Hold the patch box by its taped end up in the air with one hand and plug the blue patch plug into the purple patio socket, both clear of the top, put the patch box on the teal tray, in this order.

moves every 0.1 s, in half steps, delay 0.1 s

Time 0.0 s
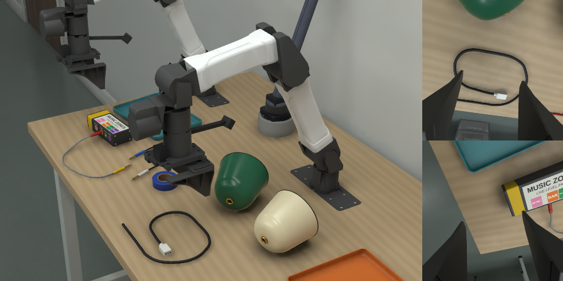C529 R419703693501600498548498412075 L490704566498600502549502413075

hold
R500502494500506500500 L493496509497498503500
R497504482497516499500 L485490526492496508500
R494506470497530497500 L469486550489492511500
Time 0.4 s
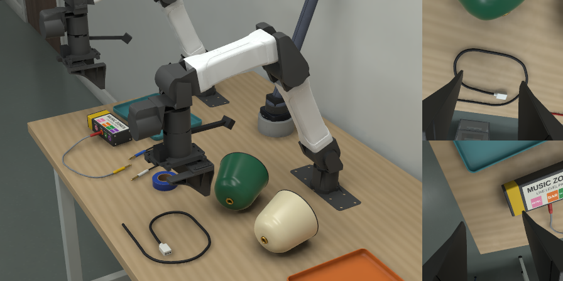C529 R419703693501600498548498412075 L490704566498600502549502413075

R492510460495544498500 L454482580487490514460
R496518454496558495500 L438476604483486520460
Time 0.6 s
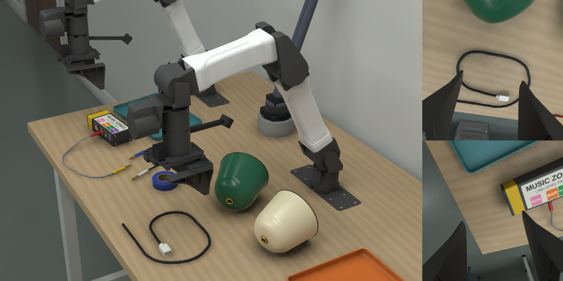C529 R419702692501600498543498410075 L489705570499600501550502413064

R508532458499568492500 L429474619481482523480
R511528459498578490500 L419482627480478524500
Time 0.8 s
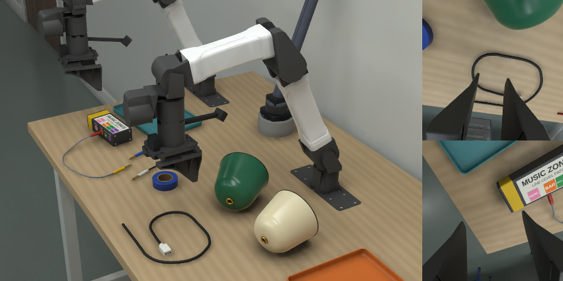C529 R419703690501600498532497405075 L485704578496600499549501413034

R505516461494584496500 L405494631480474524500
R504512464494588496500 L401502631480472526500
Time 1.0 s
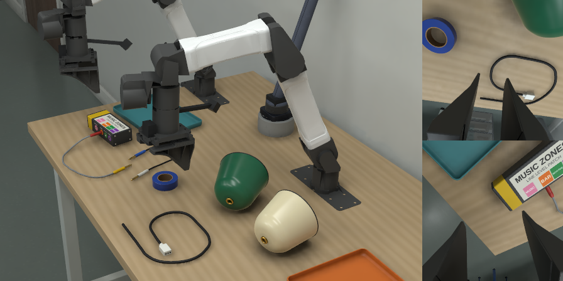C529 R420704688502600497516497401075 L480703589492600495551500414034

R499510466494590496500 L399502627481470527500
R496510465492590497500 L399510625480468526500
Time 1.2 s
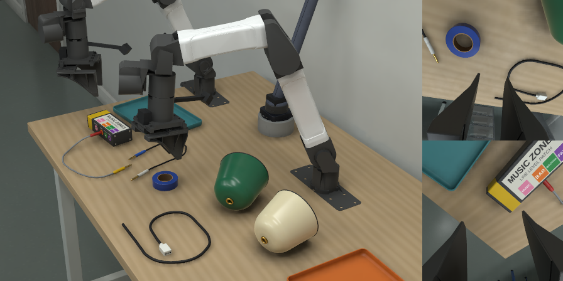C529 R420705687503600498498498400075 L475703600488599492553499415034

R497510467493590499500 L407522628481468521500
R496512471491590499500 L416534631480468519500
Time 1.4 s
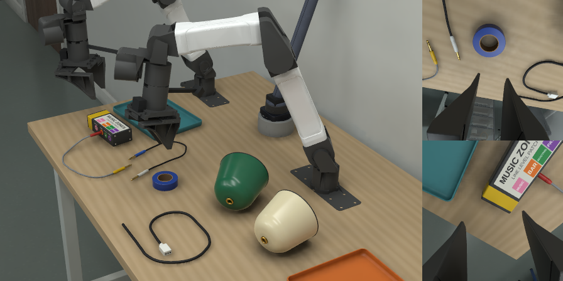C529 R421707685504600497479498402075 L469702610483598488557500418034

R494510474491590499500 L424542630478468520500
R488506477490588502500 L427548624478466525500
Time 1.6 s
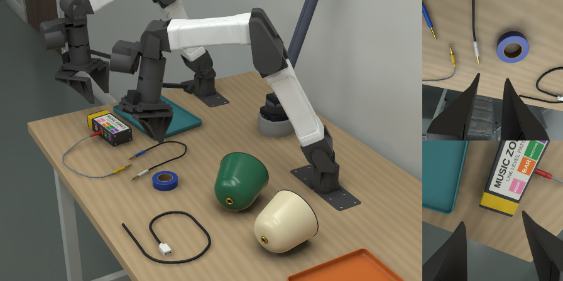C529 R422710684506600498462500408075 L464705621481597484560499420034

R484504478491584504500 L419554617480466530500
R483504481491574504500 L429564593480468530500
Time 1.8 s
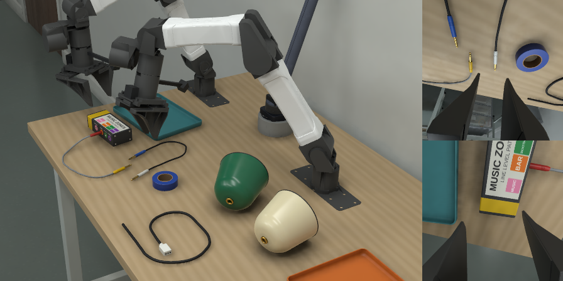C529 R422711683506600497445501416075 L460708631477595479564498423034

R484502483491564504500 L443576565480470526500
R485496485492552506500 L458572535481474521500
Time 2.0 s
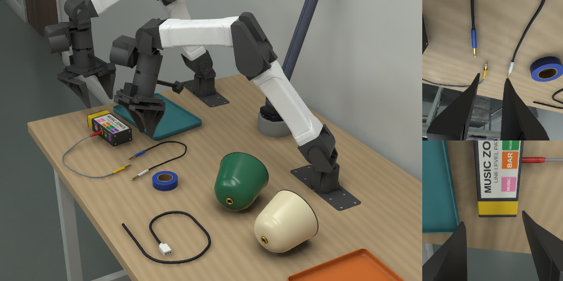C529 R422713683506600496433502426075 L456712639474593474568498427034

R484492487490540507500 L466558517484478518500
R486488488490528507500 L470540506
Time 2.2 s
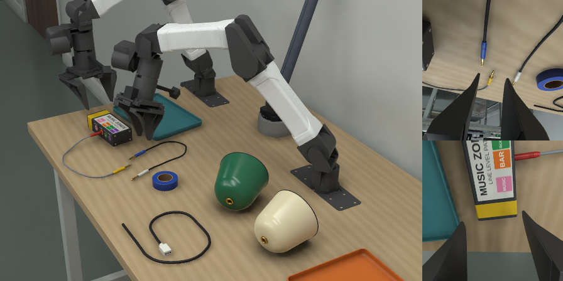C529 R421714682506600496425502434075 L455717642473591469572498430034

hold
L482524499492492508500
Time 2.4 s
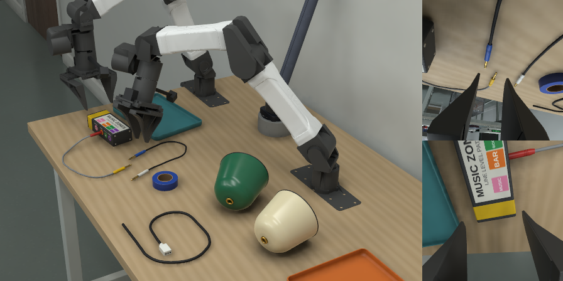C529 R421714682505600495421501438075 L453718643471590466574499433034

R492484492492510506500
L488522503495496504500
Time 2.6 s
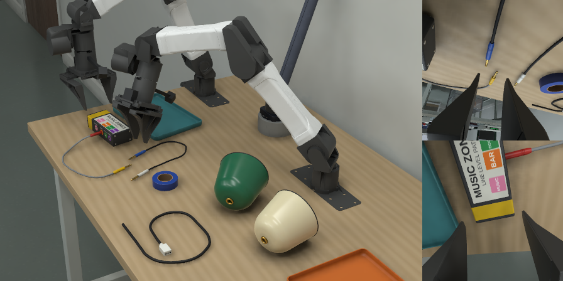C529 R421714682505600495420501440075 L453718642470589465575499434034

hold
R497504497497500503500 L490516508499500507500
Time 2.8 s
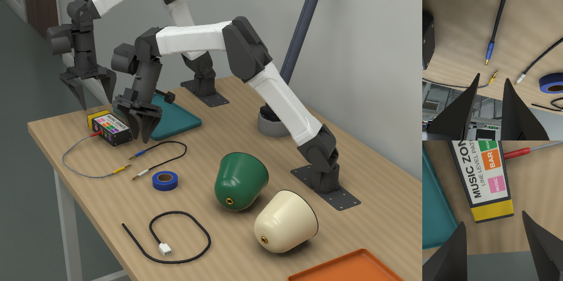C529 R420715682505600495420501440075 L453718642470589465576499435034

R501534502504492500500 L492508516499502513500
R502560504507488497500 L494514518501504517500
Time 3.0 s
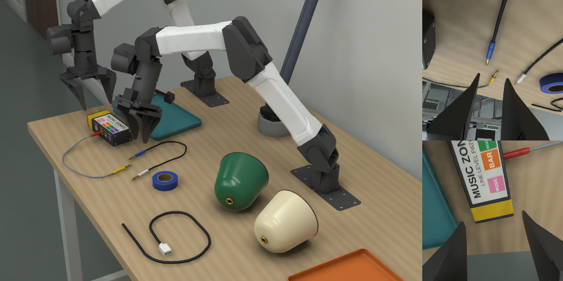C529 R420715681505600495420501440075 L452718642470589465576500435034

R502578504 L497522519499508518500
R500590504509490496500 L492528516499508518500
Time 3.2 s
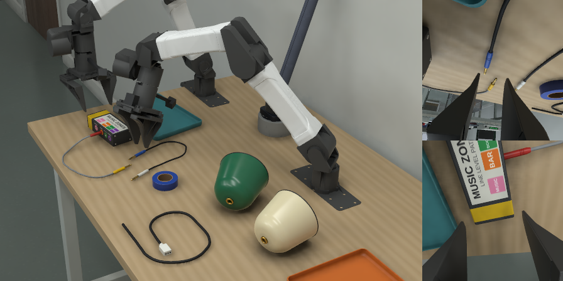C529 R421716681505600495421501439075 L454723643471588464575498434034

R500588504 L484534513498508516500
R497574503 L481534510497506514500
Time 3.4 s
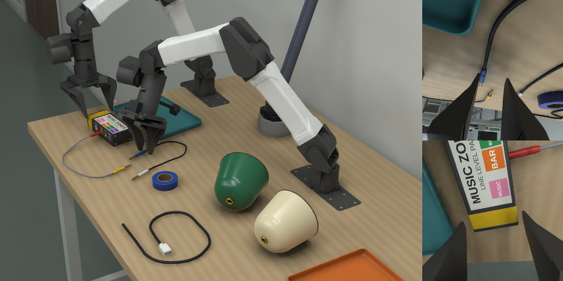C529 R421722682508600497422504438075 L455727643470588464574498433034

R496556500 L481528506
R496544500 L481528506
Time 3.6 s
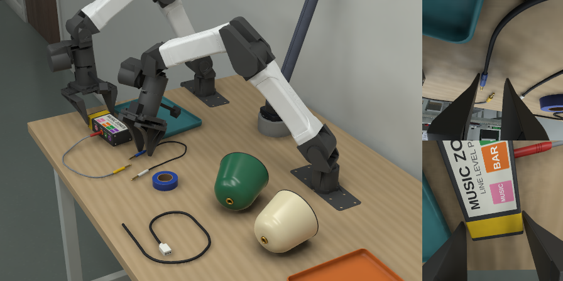C529 R421726682508600498422505438075 L455728643468587463573498432033

hold
R498528501503494503500
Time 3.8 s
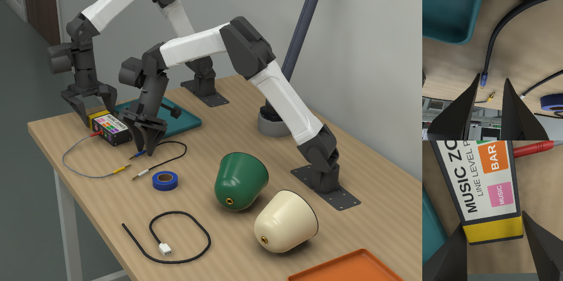C529 R421728682507600497422504438075 L455728643467587463573498431033

L483528507
hold
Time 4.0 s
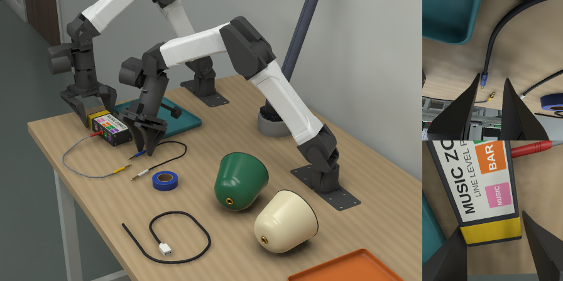C529 R420728682506600497422503438075 L455728643467587463573498431033

R504524505504494500460 L483528507503500507467
R504524505506494500460
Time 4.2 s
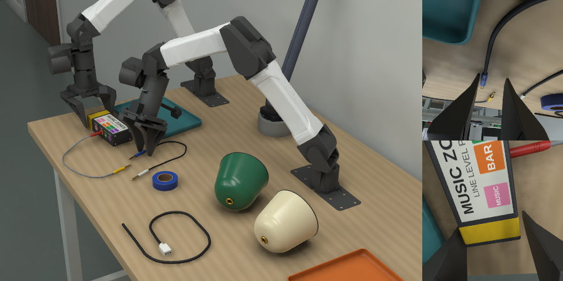C529 R420728681506600496422502437075 L455728643467587463572498431033

R504524505506494498460
R503522503504496500490
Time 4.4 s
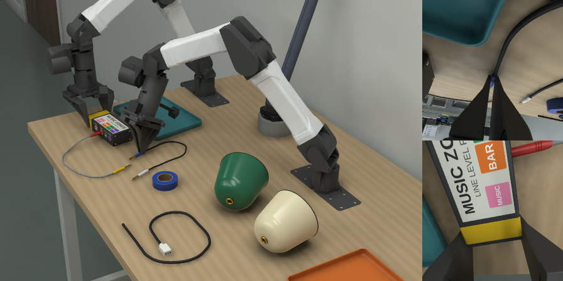C529 R420728682506600497422503437060 L453729644464586465572502431007

R503522503504496498490
R501496497501496502490 L499502498499508498500
R500454489495496504500 L499466498498518496500
R502436484493490503500 L504446494497534493500
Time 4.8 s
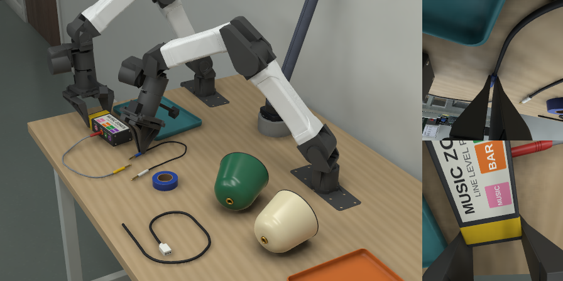C529 R420728681506600496422502437060 L453728644464586465572502431006

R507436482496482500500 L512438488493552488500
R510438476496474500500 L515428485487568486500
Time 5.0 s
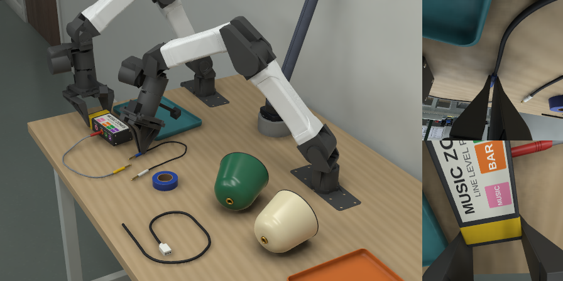C529 R421727682507600497423503437060 L453728644464586465568499427006

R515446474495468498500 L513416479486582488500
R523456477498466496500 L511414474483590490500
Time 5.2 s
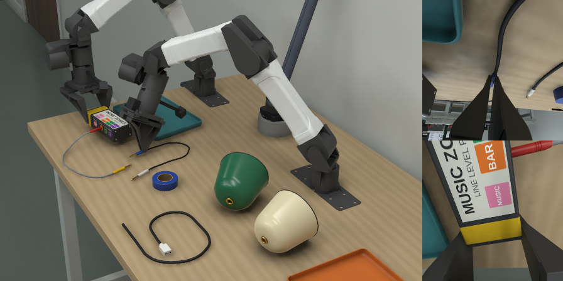C529 R420723680506600496426502433060 L454725643462587468557494418006

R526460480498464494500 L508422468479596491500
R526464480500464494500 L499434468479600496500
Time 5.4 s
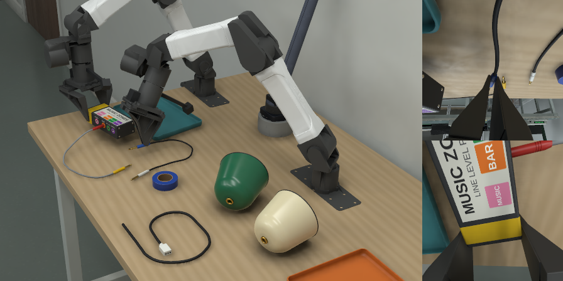C529 R421721679506600496431501428060 L455720641459587472540489409008

R526470478500462494500 L496442469478602499500
R527474478500462494500 L494448470477602503500
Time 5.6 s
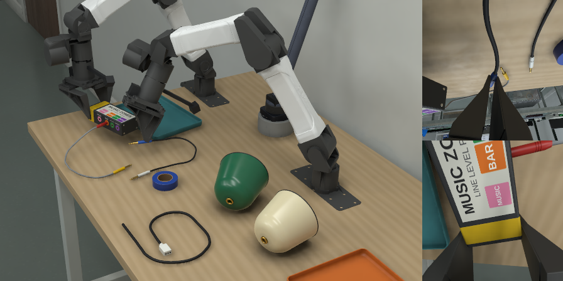C529 R422719677506600497436501423060 L456716639456587476519483403007

R529480475500462494500 L490448472477604507500
R531482476501462493500 L485450474479604513500
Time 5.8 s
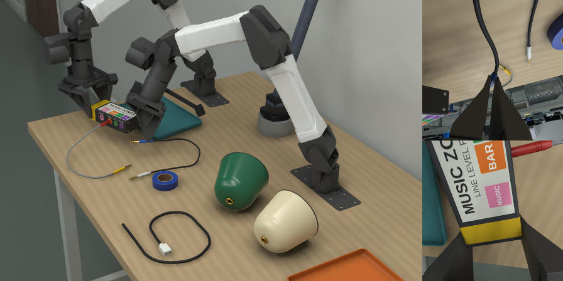C529 R423717676506600497442501418060 L457714636453586481497477403007

R531482476501462493500 L481452475479604517500
R530484474501462493500 L477456477481604521500
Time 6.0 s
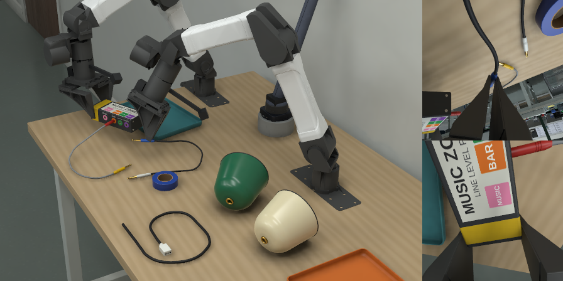C529 R424716674506600498449501414060 L458713634450586487476472407007

R532484473501462493500 L477460481482604525500
R533484471501464493500 L479464485484606529500
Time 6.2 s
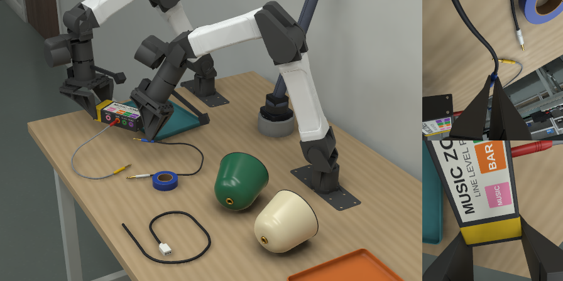C529 R426715672506600498456501410060 L459711631447584494457467416007

R535484466501464493500 L478466490485606532500
R538484462501464493500 L478466494489606535500
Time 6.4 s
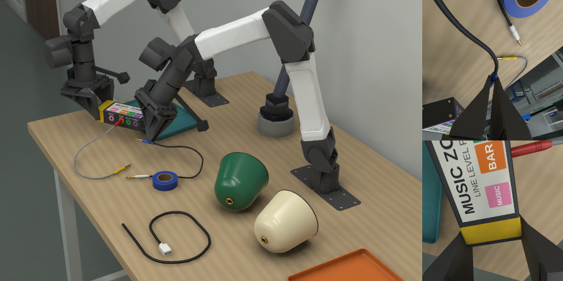C529 R427715670507600499463501407060 L459711629444583503441462429007

R539486460501466493500 L477466501490606537500
R540488461501468493500 L477466507493608540500
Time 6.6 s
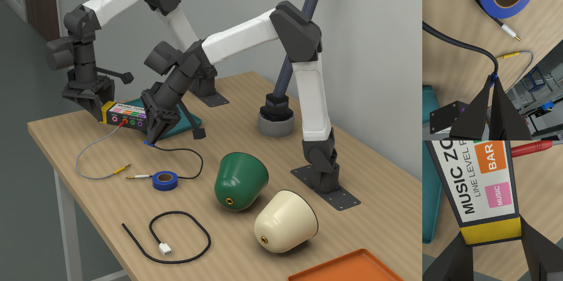C529 R429714666507600499470501404060 L459711627443581513428458444007

R540490461501472493500 L480470515496608541500
R536492467 L491486521500606535500
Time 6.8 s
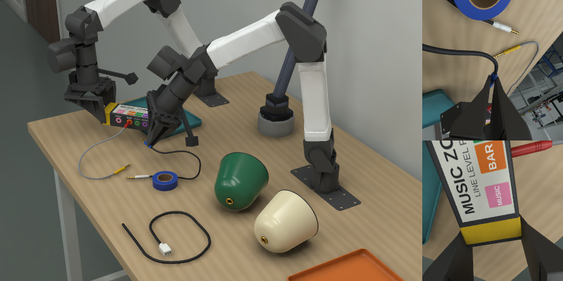C529 R431714663507600499477501403060 L459711626442578524420453462007

R531492472 L504510529503602527500
R525494481 L503510533506592524500
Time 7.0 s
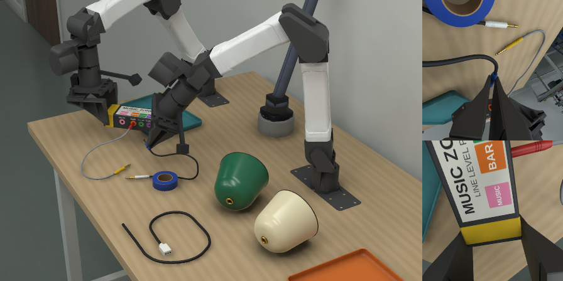C529 R433713660507600500482501402060 L459712625445576535416449480007

L494492537506580526500
L486482534507564523500
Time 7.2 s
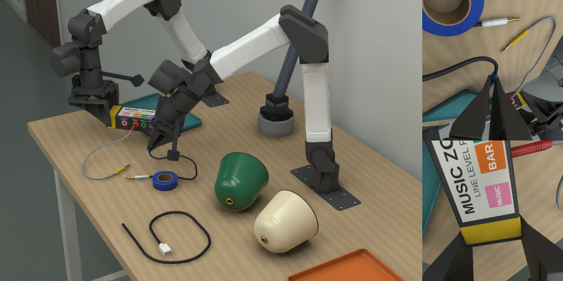C529 R434713659507600500484501401060 L459713626450573546416445496007

L490486528507548517500
L493494520505534511500
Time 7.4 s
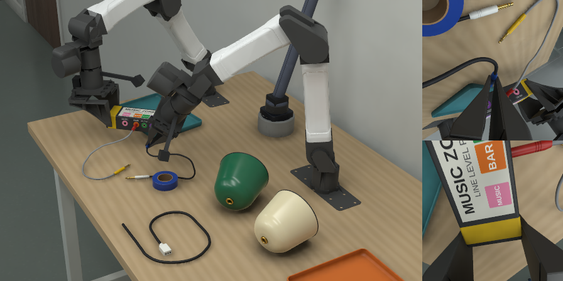C529 R434713659507600500484501401060 L458711628453570554420440507007

hold
hold
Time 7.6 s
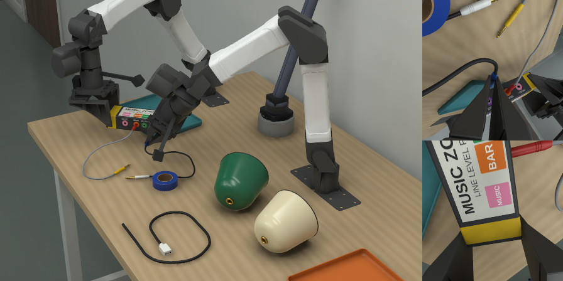C529 R434713659507600500484501401060 L458711630454568557423438512007

hold
hold
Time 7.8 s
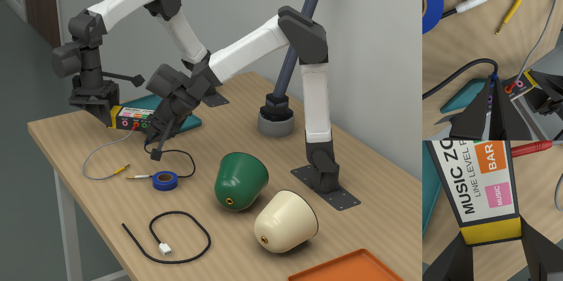C529 R434713659507600500484501401060 L458710630455567559424437514007

hold
hold
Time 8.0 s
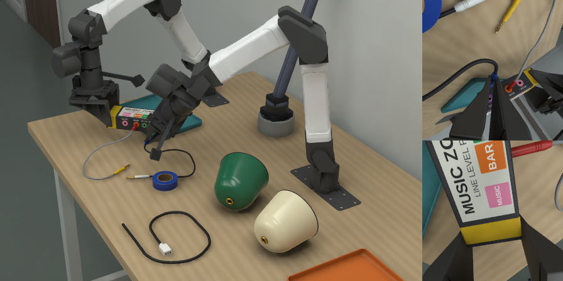C529 R434713659507600500484501401060 L458710631455567559424436515007

hold
hold
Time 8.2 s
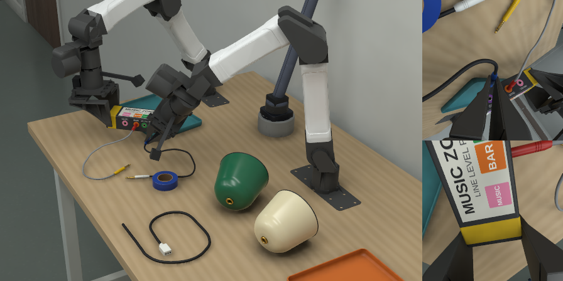C529 R434713659507600500484501401060 L458710631455567559424436515007

L497504499
hold
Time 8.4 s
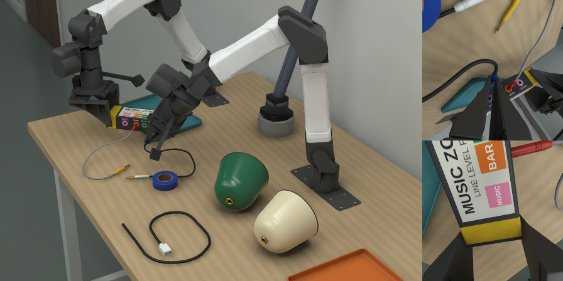C529 R434713659507600500484501401060 L458710631455567559424436515007

hold
hold
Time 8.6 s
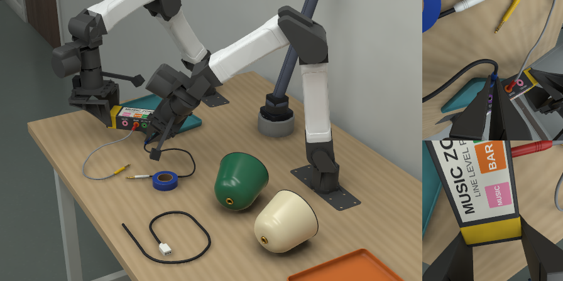C529 R434713659507600500484501401060 L458710631455567559424436515007

R514496496506496498500 L501510508502496490500
R516498496509494501500 L506516519504490483500
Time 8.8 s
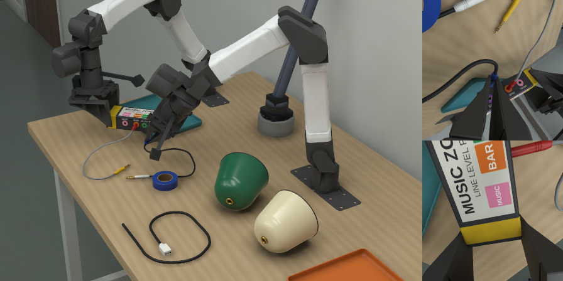C529 R434713659507600500484501401060 L458710631455567559424436515007

R517500495510492504500 L509518527505488481500
R517500495510490504500 L512518529504488479500
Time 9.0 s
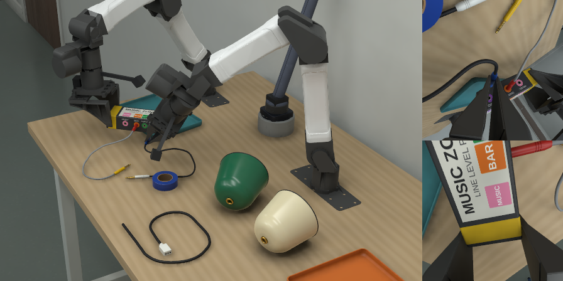C529 R434714659506600501485502401060 L458710632456567560423438513007

R516498497 L509514527
L505510517
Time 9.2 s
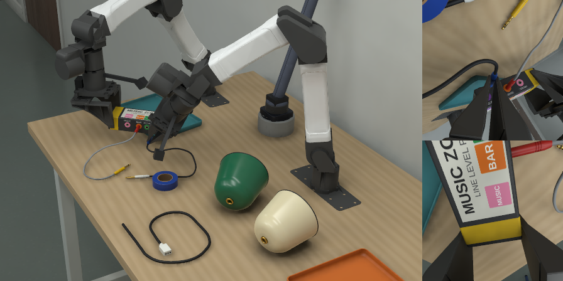C529 R436714658504600503488504401060 L459711634457568560420440511007

R510496502506498498500
hold
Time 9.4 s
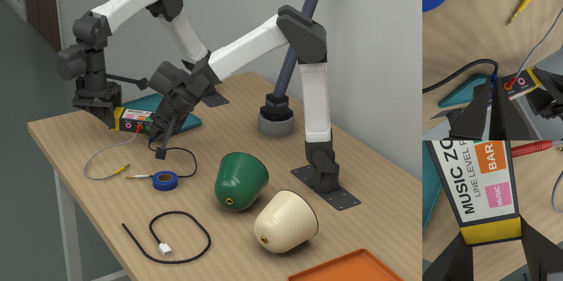C529 R436714658503600504488504401060 L460711636458568560419442510007

R509496501
hold
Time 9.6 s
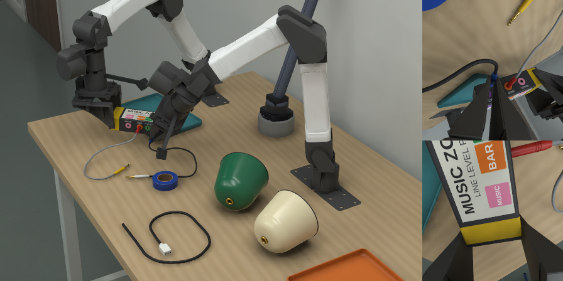C529 R435714658502600504488505401060 L460712636458568560419442509007

L499506503498498494500
R509488501502498499500 L499500509499502498500
R509482501501496502500 L502496514501504502500
R508482499 L504494520501506502500
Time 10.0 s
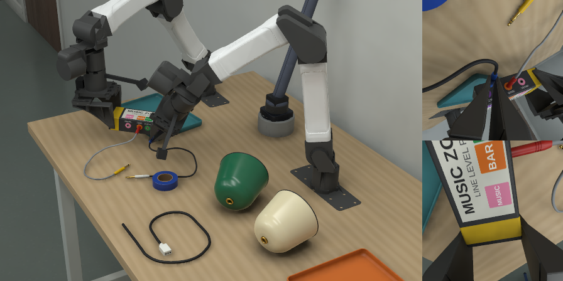C529 R435714658502600505488505401060 L460712636458568560419442509007

R507480495499498503500 L506494526501508502500
R506480493497498503500 L507494527503508501500
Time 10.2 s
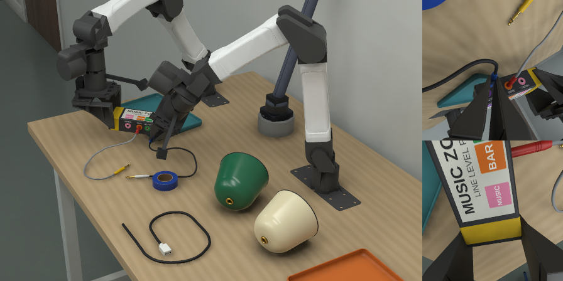C529 R435714658501600505489505401060 L460711636458568560419442509007

R502480488495500504500 L508492529503510501500
R496478476490504507500 L511490537507512501500
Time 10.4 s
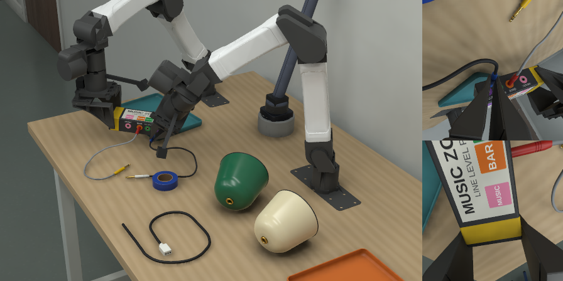C529 R435714658501600505489505401060 L461711638459568561419442510007

R490478461484508509500 L515488546511516500500
R489476459482510510500 L516488548511516500500
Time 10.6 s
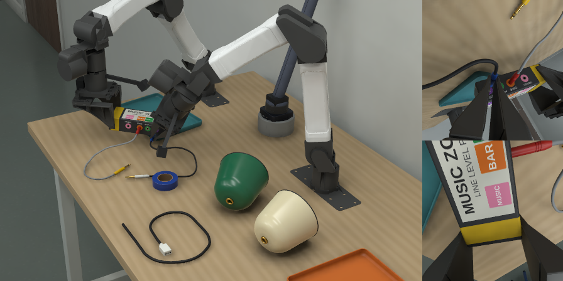C529 R435714658500600505489505401060 L461711638459568561419442511007

hold
R488476462 L513488540511514500500
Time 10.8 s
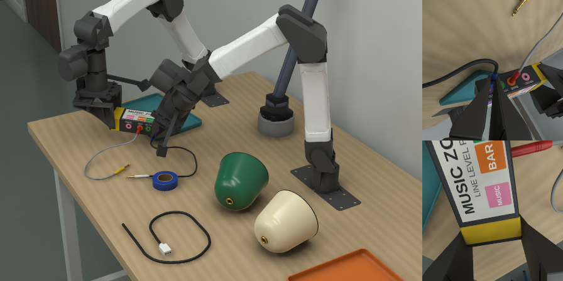C529 R435714658500600505489505401060 L461711639460568562419442511007

hold
R487476458480510509500 L513488540
R484470437471516508500 L519484555517518499500
R477462410458522509500 L524478572521522498500
R467452380444530511500 L537470599531530496500
R455440347429538512500 L551462626539538494500
